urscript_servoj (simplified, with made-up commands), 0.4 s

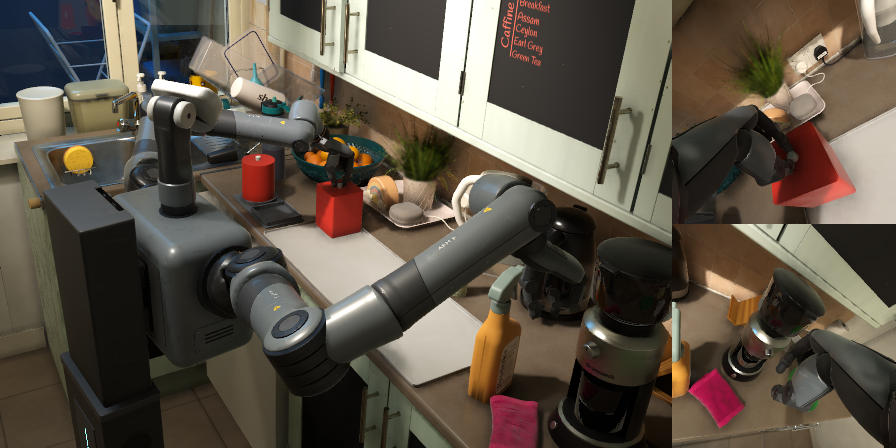R joints 102 132 -80 99 -88 81 -158, 398 -552 1216, 1 0 -100, 82 -57 0, 8, tips 17 29 123, 25 63 125, 6 44 75, -13 41 66. L joints 83 85 -82 104 75 -53 46, 659 313 1055, 2 0 -100, -100 1 -2, 2, tips 16 -33 123, 24 -56 125, 6 -45 64, -14 -43 57. Torso joints 635. Base. Camera -445 -1087 1826, 55 70 -45, 80 -60 4
right: servoj([1.7819, 2.3113, -1.3954, 1.7220, -1.5438, 1.4206, -2.7519])
right: rq_move(234)
right: set_thumb([0.017, 0.029, 0.123])
right: set_index([0.025, 0.063, 0.125])
right: set_middle([0.006, 0.044, 0.075])
right: set_ring([-0.013, 0.041, 0.066])
left: servoj([1.4486, 1.4761, -1.4271, 1.8220, 1.3111, -0.9209, 0.8072])
left: rq_move(251)
left: set_thumb([0.016, -0.033, 0.123])
left: set_index([0.024, -0.056, 0.125])
left: set_middle([0.006, -0.045, 0.064])
left: set_ring([-0.014, -0.043, 0.057])
set_torso([0.635])
set_base([0.000, 0.000, 0.0000])

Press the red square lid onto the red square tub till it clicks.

right: servoj([1.7814, 2.3038, -1.3918, 1.7158, -1.5452, 1.4252, -2.7513])
right: rq_move(235)
right: set_middle([0.006, 0.044, 0.074])
left: servoj([1.4455, 1.4699, -1.4294, 1.8201, 1.3159, -0.9292, 0.8026])
left: rq_move(254)
left: set_thumb([0.018, -0.044, 0.120])
left: set_index([0.023, -0.044, 0.120])
left: set_ring([-0.013, -0.043, 0.056])
set_torso([0.634])
set_base([0.000, 0.000, -0.0004])
